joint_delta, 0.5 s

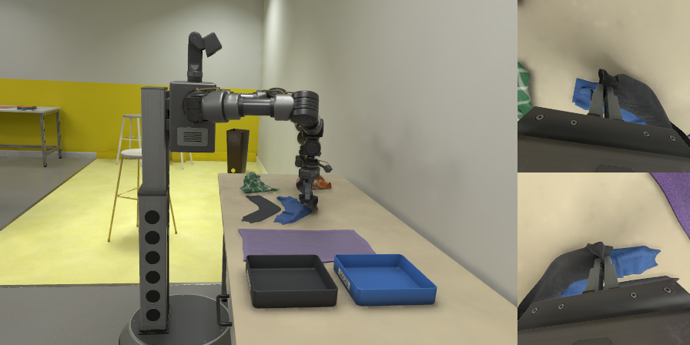R joints 95 22 -115 97 -66 2 21, 525 -182 914, 0 0 -100, -59 -80 0, 5. L joints 94 2 -115 74 -67 10 3, 568 60 913, 0 0 -100, 33 -94 0, 5. Torso joints 785. Base. Camera 57 -1819 1385, 15 96 -22, 99 -14 5

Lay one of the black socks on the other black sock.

R521531508722483438673502 L516551546745471424676501 T497
